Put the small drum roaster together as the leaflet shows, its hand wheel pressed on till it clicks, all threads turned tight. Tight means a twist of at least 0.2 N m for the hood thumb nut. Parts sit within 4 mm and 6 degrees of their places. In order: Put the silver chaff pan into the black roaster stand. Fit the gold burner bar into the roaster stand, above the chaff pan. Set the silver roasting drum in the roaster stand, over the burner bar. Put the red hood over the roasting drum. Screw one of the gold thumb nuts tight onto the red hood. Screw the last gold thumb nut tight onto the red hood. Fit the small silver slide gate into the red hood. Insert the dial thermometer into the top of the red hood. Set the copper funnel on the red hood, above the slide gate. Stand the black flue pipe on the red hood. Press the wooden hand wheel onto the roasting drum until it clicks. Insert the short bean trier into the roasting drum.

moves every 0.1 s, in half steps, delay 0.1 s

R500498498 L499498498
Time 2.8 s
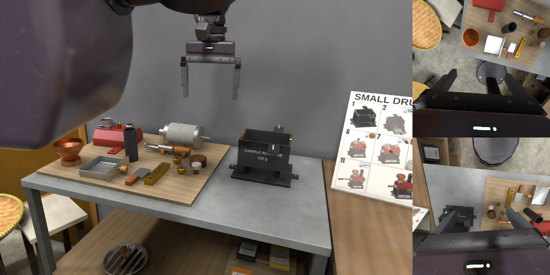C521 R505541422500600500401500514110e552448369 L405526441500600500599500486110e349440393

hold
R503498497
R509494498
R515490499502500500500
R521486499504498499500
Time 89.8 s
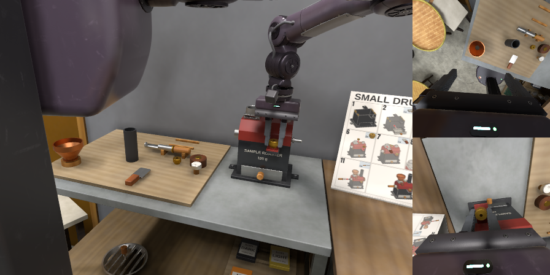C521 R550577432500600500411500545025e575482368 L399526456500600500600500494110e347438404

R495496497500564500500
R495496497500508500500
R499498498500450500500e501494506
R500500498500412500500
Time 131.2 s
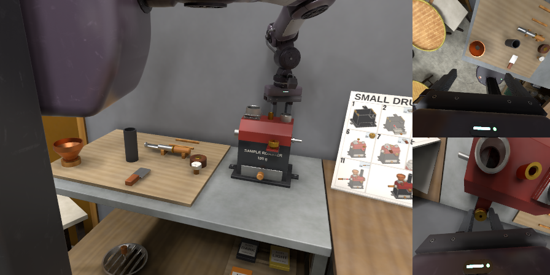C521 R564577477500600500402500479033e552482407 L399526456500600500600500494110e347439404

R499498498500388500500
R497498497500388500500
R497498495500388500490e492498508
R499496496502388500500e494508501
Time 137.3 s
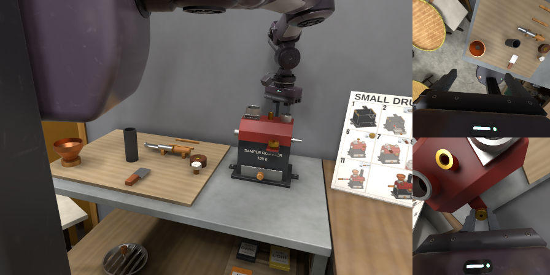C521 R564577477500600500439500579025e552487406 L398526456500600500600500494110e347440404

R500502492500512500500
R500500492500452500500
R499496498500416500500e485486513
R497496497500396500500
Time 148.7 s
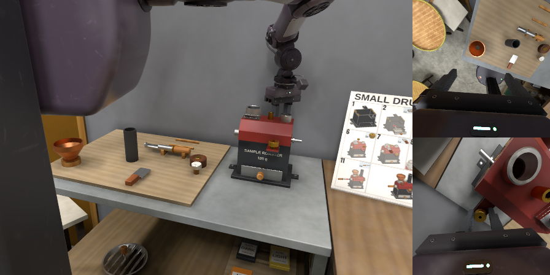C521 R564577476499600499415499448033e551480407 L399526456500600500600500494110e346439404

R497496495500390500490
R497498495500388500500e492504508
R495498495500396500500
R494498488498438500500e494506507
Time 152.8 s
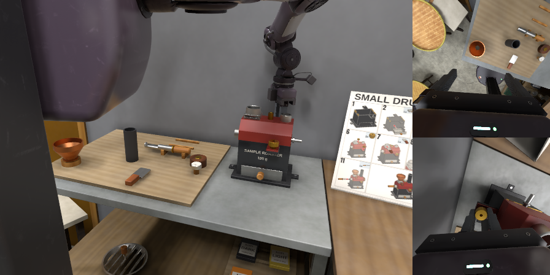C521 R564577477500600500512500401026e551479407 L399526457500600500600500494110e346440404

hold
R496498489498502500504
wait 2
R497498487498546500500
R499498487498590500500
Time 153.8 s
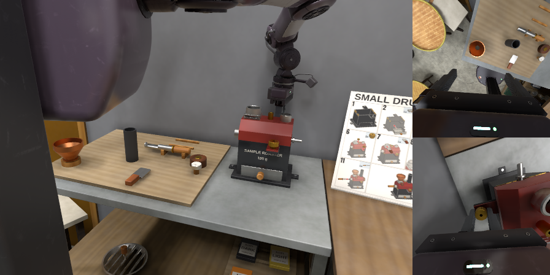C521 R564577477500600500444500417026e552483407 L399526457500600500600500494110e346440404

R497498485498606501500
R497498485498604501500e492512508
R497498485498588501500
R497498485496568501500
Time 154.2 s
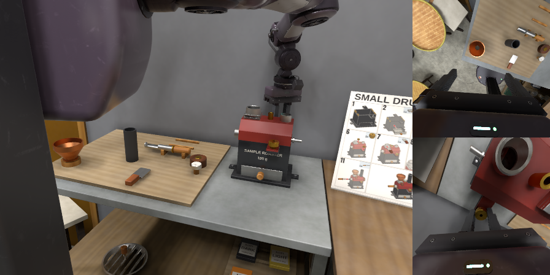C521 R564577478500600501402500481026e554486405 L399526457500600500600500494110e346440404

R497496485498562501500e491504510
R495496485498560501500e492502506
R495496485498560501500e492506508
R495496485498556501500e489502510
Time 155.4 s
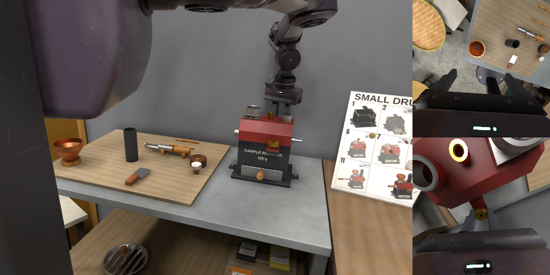C521 R565577477500600500424499565026e553487406 L399526457500600500600500494110e346439404

hold
hold
R494496482498526500500
R494494482498546500500
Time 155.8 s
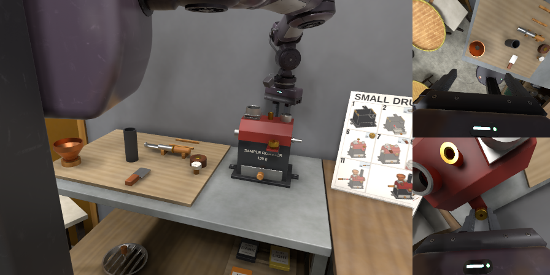C521 R565577477499600500427499569026e552487406 L399526457500600500600500494110e346439404

R494494482496532499500
hold
R492494482498504501500
hold
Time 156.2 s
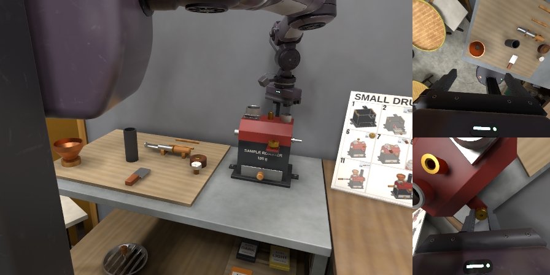C521 R565577477500600500443500582026e553488406 L399526457500600500600500494110e346439404

hold
R492494482496524501500
R492494482496544501500
R492494482496534501500
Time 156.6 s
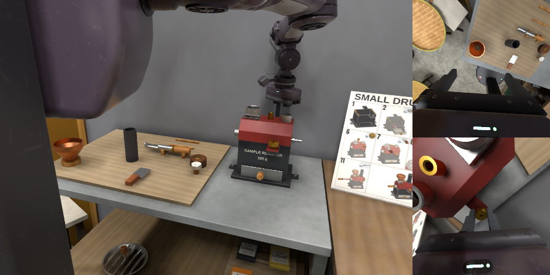C521 R565577477500600500453500588026e553488405 L399526457500600500600500494110e346439404

hold
hold
R490494481496524501500
R490492481496544501500
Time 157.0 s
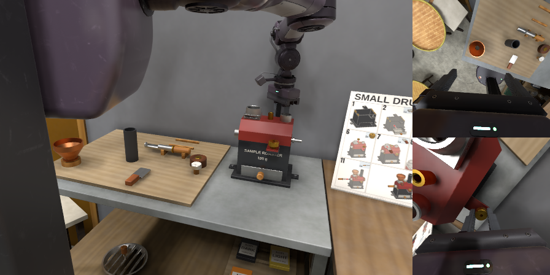C521 R565577477500600500462500592026e553489405 L399526457500600500600500494110e346439404

R490492481495534503500
hold
hold
hold
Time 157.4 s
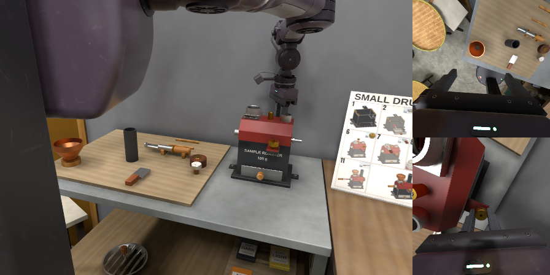C521 R565577477499600500482500598026e553489405 L399526457500600500600500494110e346439404

R496494493500500500500
hold
hold
hold
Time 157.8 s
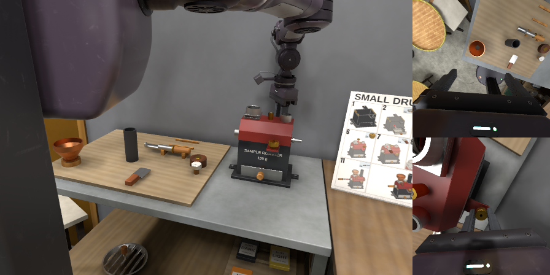C521 R565577477499600500481500598026e552490406 L399526456500600500600500494110e346439404

R497498495500500500500
hold
hold
hold
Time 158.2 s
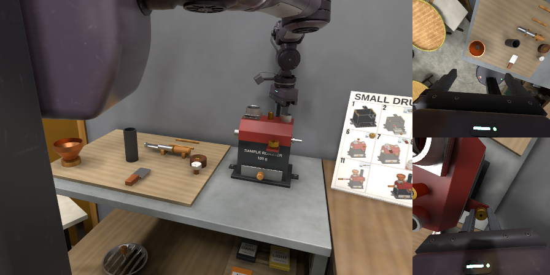C521 R565577477499600500481500598026e552490407 L399526456500600500600500494110e346439404

R497498495500502500510
R497498495500500500507
R497498495500500500500
hold
hold
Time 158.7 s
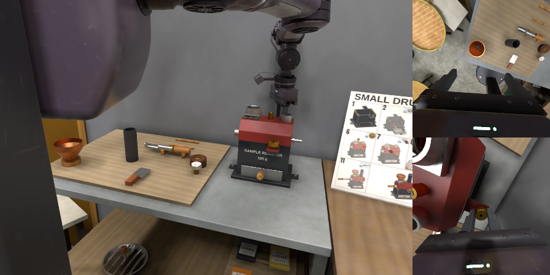C521 R565577477499600500481500598032e551490407 L399526456500600500600500494110e347439404

hold
hold
R496494491498486500500
R491492486496460499500
R491494486498434500500
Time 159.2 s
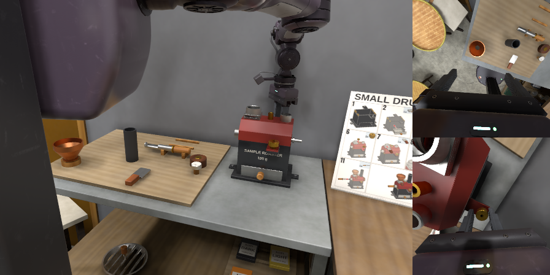C521 R564577477500600499473501596033e551490407 L399526456500600500600500494110e347439404

R494496490500414500500e499480506
R497496495500406500500e492478508
R499496496500404500500
R497498495500402500500
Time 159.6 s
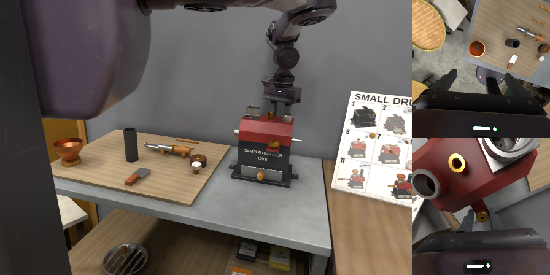C521 R564577476501600498419502559033e553486406 L399526456500600500600500494110e347439404

R497498497500402500488
R499498496500404500500
R497498497502404500500e495480503
R497496497502428500500
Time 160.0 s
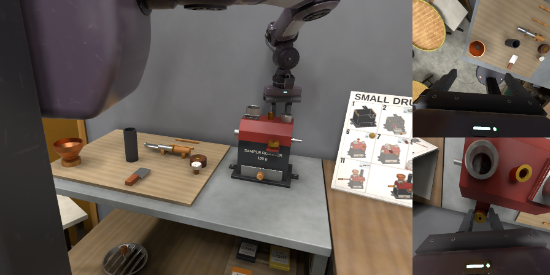C521 R564577475502600499401502489029e553483406 L399526456500600500600500494110e347439404

R486496497500468500500
hold
R486496497500498502493
R486496497500498502504
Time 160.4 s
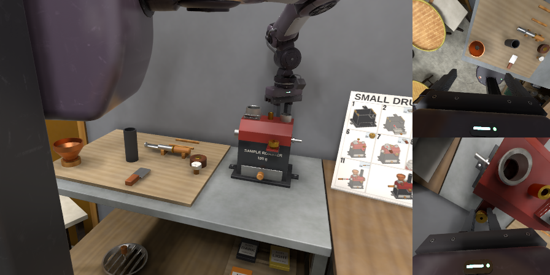C521 R565577475502600500406502466026e554481405 L399526456500600500600500494110e347440404

hold
hold
R483498504501524504500
R479498510501546504500
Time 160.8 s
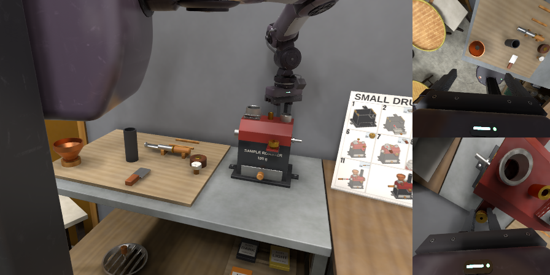C521 R565577475502600500405501468025e553481406 L399526456500600500600500494110e346440404

R481500510501554504500
R482500508501552502500
R484500507503532503500
hold
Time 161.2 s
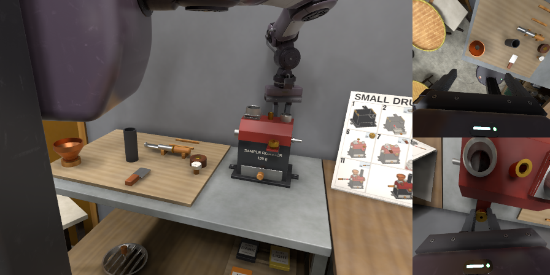C521 R564577476501600499400501505024e552483407 L399526456500600500600500494110e347440404

hold
hold
R485502513503524503500
R486504517503544503500
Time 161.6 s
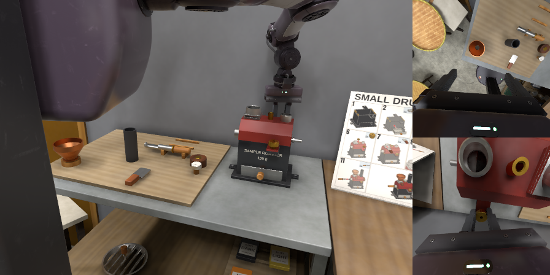C521 R564577476501600499400501509024e552484407 L399526456500600500600500494110e347440404

R488504518503530503500
R488504518
R488504518505502503500
hold
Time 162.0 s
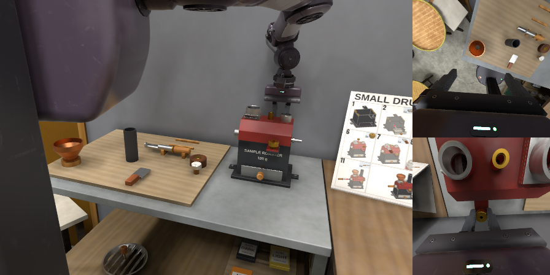C521 R564577476500600499404501527024e550485408 L399526456500600500600500494110e347440404

hold
R491506522506532501500
R492508527508560502500
R492506525508544502500
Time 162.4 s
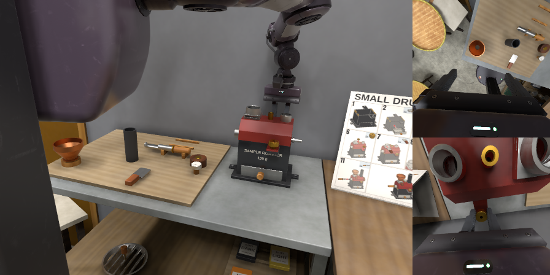C521 R564577476500600499410501543025e550486409 L399525456500600500600500494110e347440405

hold
hold
hold
R496508528508534500500
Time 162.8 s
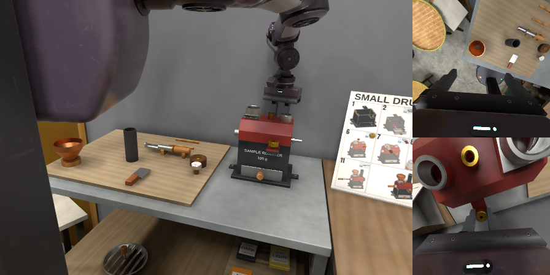C521 R564577476500600499416500554024e550487409 L399526456500600500600500494110e347440405

R499510531508562500500
R499510531508544500500
hold
R496506526
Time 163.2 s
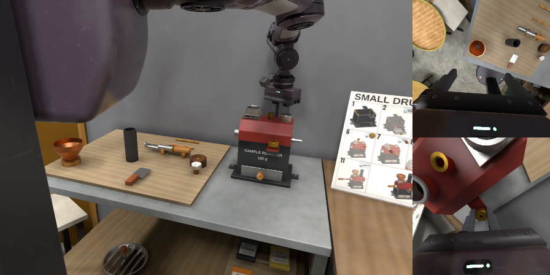C521 R564577477501600500436501576025e548489410 L398526455500600500600500494110e347440405

hold
R491502521508506500500
R491500521508534500500
R490498518506558501500
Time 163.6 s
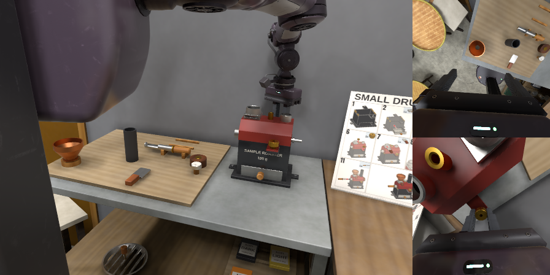C521 R565578478501600500440500580025e549489409 L399526456500600500600500494110e347440405

R489498520506542501500
R489498520506516501500
hold
hold
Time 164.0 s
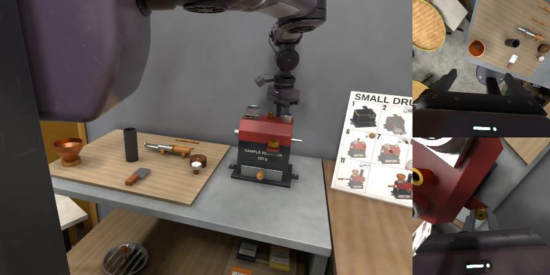C521 R565578478501600500461501592025e549490409 L399525456500600500600500494110e347440405

R488496518506532501500e498496501
R486494517507558504500
R486492517508540502500
R486492517506514501500
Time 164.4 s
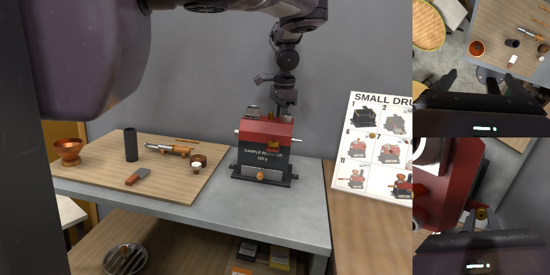C521 R565578477501600500485500599025e550490408 L399526456500600500600500494110e347439405

hold
hold
R496498499500500500500
hold
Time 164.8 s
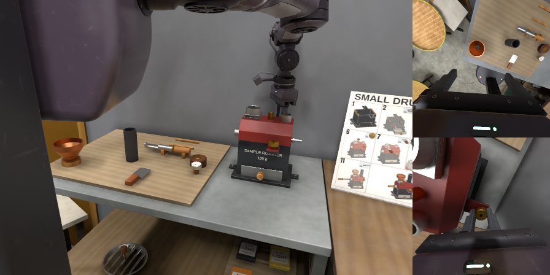C521 R565578477501600500487500599025e550490408 L399526456500600500600500494110e347440404

hold
hold
R499498496500500500500 B500500500
hold
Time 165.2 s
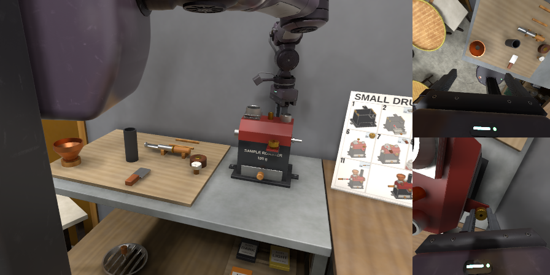C521 R565578477502600500486501599025e551490408 L399526456500600500600500494110e347439404

hold
hold
R499498496500500500500
hold
R499498496
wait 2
R499498496500502500510
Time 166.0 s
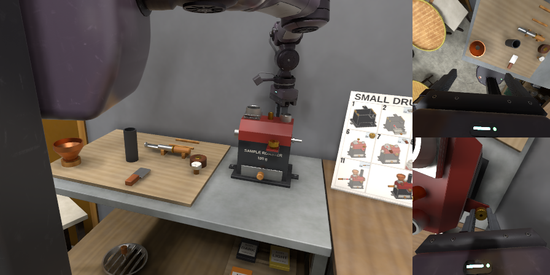C521 R565578477501600500485501599025e551490407 L398526456500600500600500494110e346439404

R499498496500502500509
hold
hold
hold
hold
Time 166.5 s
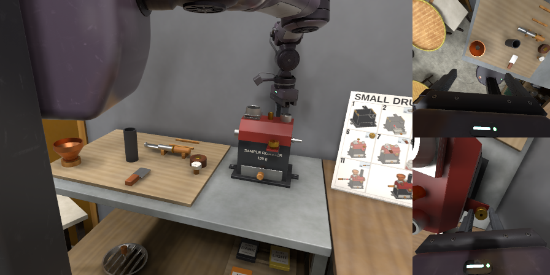C521 R565578477501600500486501599034e551490407 L398526456500600500600500494110e346439404

R494496501504490501500
R487494511507466504500
R485492511503438503500
R488494507502418500500
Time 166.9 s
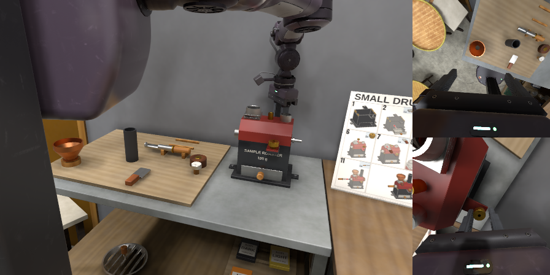C521 R564578478499600502468498595034e552489406 L399526456500600500600500494110e346439404

R492494508502406500500
R492494508501402502500
R491492504501402502500
R489492502502400500500e487484513
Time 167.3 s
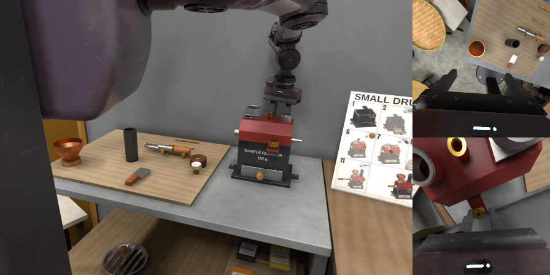C521 R564577479498600500415498552034e550488409 L399526456500600500600500494110e347439404

R490492500502400500487e484482515
R490494498500402500500e478488515
R492494498500422500500e480492516
R495494497500460500500
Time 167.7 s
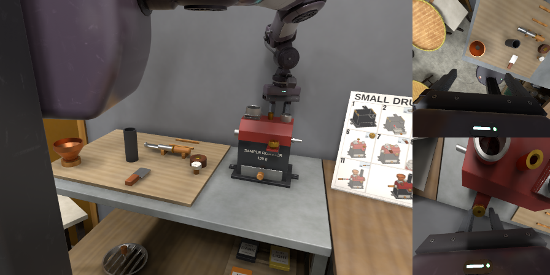C521 R563577480498600499402498481030e548484411 L398526456500600500600500494110e346439404

R489496495500488502500
hold
R491496496500500502495
hold
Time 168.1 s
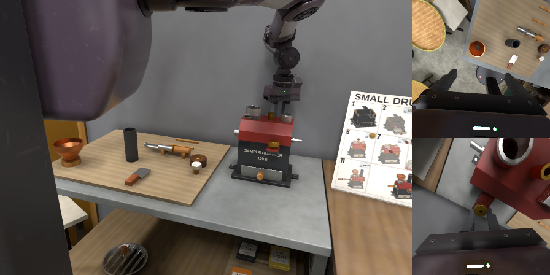C521 R564577480498600498405498470024e547483411 L399526456500600500600500494110e346440404

hold
R493496486502524500500
R495496478502548499500
R495496476500556498500
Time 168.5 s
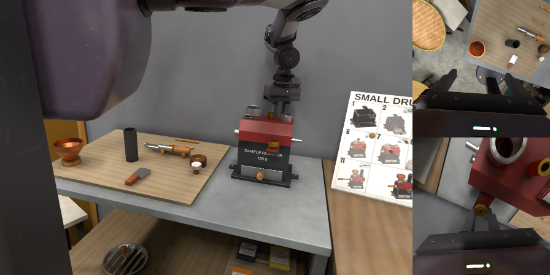C521 R564577480499600501402499482025e549483409 L399526457500600500600500494110e346440404

R493498476498552500500
R491498477498534501500
hold
hold
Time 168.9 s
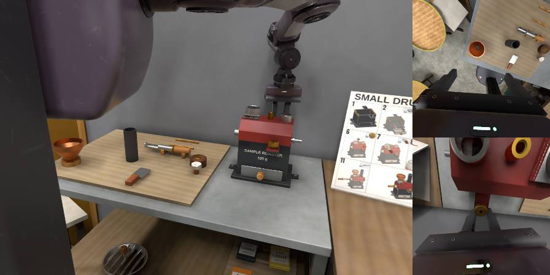C521 R565577480500600503401500511024e553484406 L399526457500600500600500494110e346440403

hold
R487500468491534504500
R485500459486562505500
R484500461489546504500
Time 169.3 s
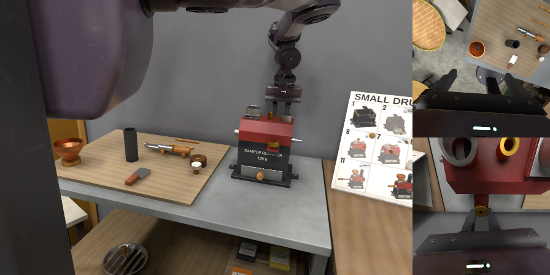C521 R565577479500600502404500528025e554485405 L399526457500600500600500494110e346440403

R486500470
R486500472493504504506
R488500473493500504504
R487500474493500503500
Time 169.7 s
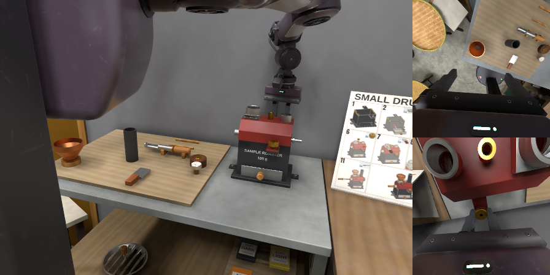C521 R564577477499600501409499540025e554485405 L399526457500600500600500494110e346440403

hold
hold
hold
hold
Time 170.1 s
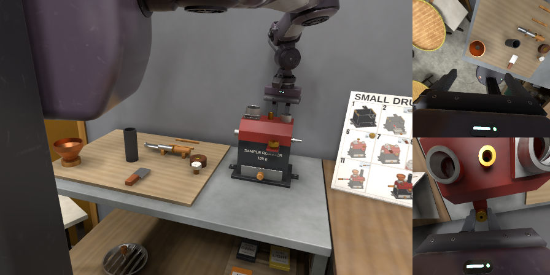C521 R564577476499600500408500540024e554486405 L399526456500600500600500494110e346440403

hold
hold
R493502488496534501500
R496502491498562501500
R496504491498544501500
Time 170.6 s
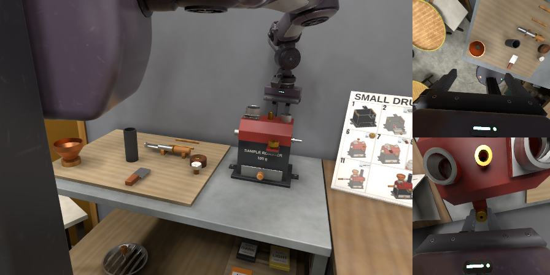C521 R564577476499600499413500549024e553486406 L399526456500600500600500494110e346440404

R498502491498516501500
hold
hold
R501504494498534500500
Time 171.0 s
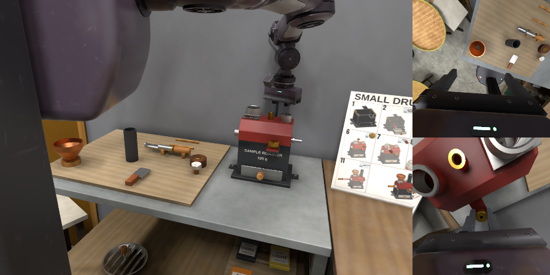C521 R564577476499600499424500565024e553487406 L398526456500600500600500494110e346440404

R503506497498562500500e481508512
R505506497499546498500
hold
hold
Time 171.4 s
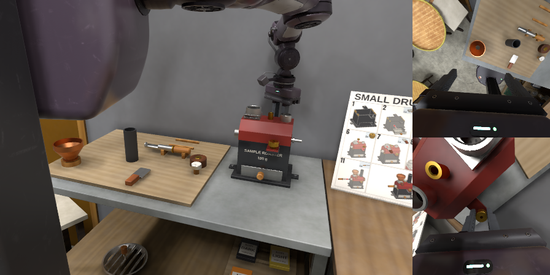C521 R563577477499600499446500584024e551488407 L398526456500600500600500494110e347439404

hold
R511506498500536498500
R513508499501564496500
R515508499501546496500
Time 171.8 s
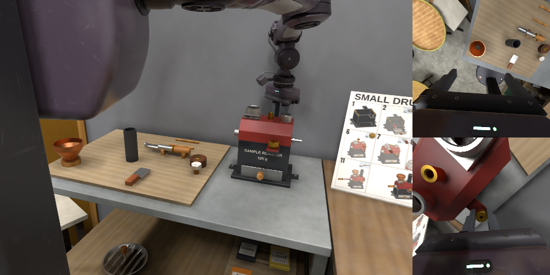C521 R563577477499600500455500589024e551488407 L398526456500600500600500494110e347439404

hold
hold
R519508498499520496500
R523510499499532496500
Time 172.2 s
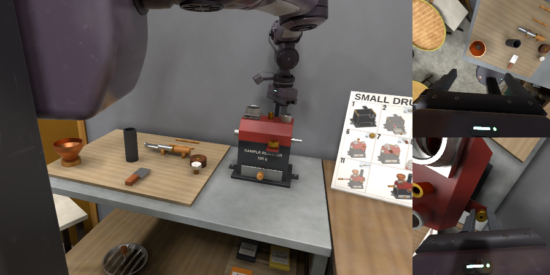C521 R563577477499600500473500596024e551489407 L398526456500600500600500494110e347439404

R525510500501522496500
R525510500501510496500
hold
hold
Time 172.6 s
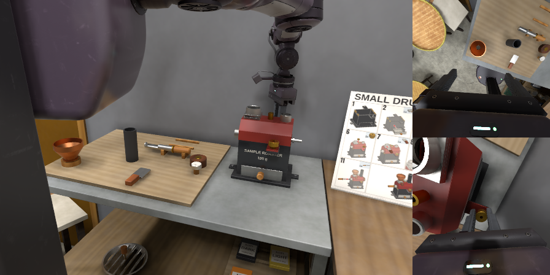C521 R563577477499600499486501599024e549490409 L397526456500600500600500494110e347439404

R506502499500500500500
hold
hold
hold
